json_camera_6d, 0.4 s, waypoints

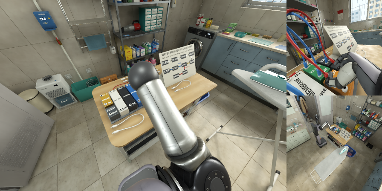R 71 -77 731, -53 -15 84, 75 -55 37, 14, tips 14 20 91, 14 58 92, 5 36 62, -8 34 56. Base. Head -28 48. Camera 1374, 0 -67 -74
{"arm": {"position": [0.071, -0.077, 0.731], "rotation": [-0.407, -0.821, -0.401, 0.745, -0.552, 0.374], "gripper": 0.014, "thumb": [0.014, 0.020, 0.091], "index": [0.014, 0.058, 0.092], "middle": [0.005, 0.036, 0.062], "ring": [-0.008, 0.034, 0.056]}, "base": [0.000, 0.000, 0.000], "head": [-0.494, 0.836]}

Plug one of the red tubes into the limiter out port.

{"arm": {"position": [0.077, -0.084, 0.730], "rotation": [-0.646, -0.707, -0.288, 0.385, -0.628, 0.676], "gripper": 0.014, "thumb": [0.014, 0.020, 0.091], "index": [0.014, 0.058, 0.092], "middle": [0.005, 0.036, 0.062], "ring": [-0.008, 0.034, 0.056]}, "base": [0.000, 0.000, 0.000], "head": [-0.492, 0.836]}
